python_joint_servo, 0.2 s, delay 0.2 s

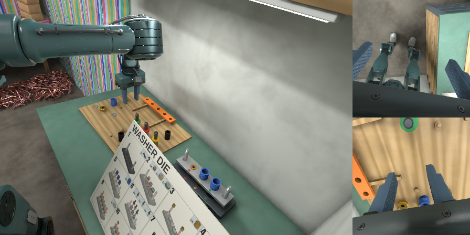R joints 46 94 -73 95 -89 63 -21, 319 -554 126, 0 0 -100, -38 93 0, 44. L joints 116 8 -92 75 114 -98 68, 457 -15 438, 0 0 -100, 0 -100 0, 110. Torso joints 486. Base. Camera -429 -430 637, 72 -33 -62, -33 -94 12
right.servo_j([0.804, 1.648, -1.268, 1.664, -1.561, 1.108, -0.364])
right.gripper.move(0.044)
left.servo_j([2.023, 0.139, -1.606, 1.302, 1.997, -1.714, 1.187])
left.gripper.move(0.110)
torso.move(0.486)
base.move(0.000, 0.000, 0.000)

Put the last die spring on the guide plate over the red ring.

right.servo_j([0.896, 1.345, -1.208, 1.472, -1.691, 1.260, -0.271])
left.servo_j([2.021, 0.140, -1.607, 1.304, 1.997, -1.712, 1.187])
torso.move(0.487)
